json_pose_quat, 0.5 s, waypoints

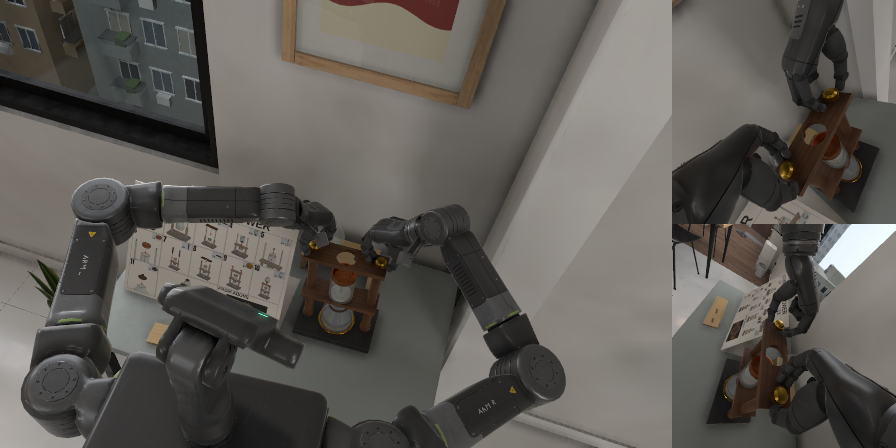R 506 -187 1044, 0 0 -100, 45 89 0, 33, tips 15 23 124, 24 71 126, 6 70 125, -10 40 66, -22 39 59. L 513 -40 1044, 0 0 -100, -85 53 1, 32, tips 15 -23 124, 24 -70 125, 7 -71 125, -10 -40 66, -21 -39 60. Base. Camera -253 -151 2037, 64 6 -76, 20 -98 9
{"right": {"position": [0.506, -0.187, 1.044], "rotation": [0.001, -0.233, -0.972, 0.002], "gripper": 0.033, "thumb": [0.015, 0.023, 0.124], "index": [0.024, 0.071, 0.126], "middle": [0.006, 0.070, 0.125], "ring": [-0.010, 0.040, 0.066], "little": [-0.022, 0.039, 0.059]}, "left": {"position": [0.513, -0.040, 1.044], "rotation": [0.000, 0.485, -0.874, -0.003], "gripper": 0.032, "thumb": [0.015, -0.023, 0.124], "index": [0.024, -0.070, 0.125], "middle": [0.007, -0.071, 0.125], "ring": [-0.010, -0.040, 0.066], "little": [-0.021, -0.039, 0.060]}, "base": [0.000, 0.000, 0.000]}

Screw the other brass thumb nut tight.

{"right": {"position": [0.506, -0.187, 1.043], "rotation": [0.000, -0.646, -0.763, 0.002], "gripper": 0.032, "index": [0.023, 0.071, 0.125], "little": [-0.021, 0.039, 0.059]}, "left": {"position": [0.513, -0.039, 1.044], "rotation": [-0.001, 0.155, -0.988, 0.000], "middle": [0.007, -0.070, 0.125], "ring": [-0.010, -0.041, 0.066], "little": [-0.021, -0.039, 0.059]}}
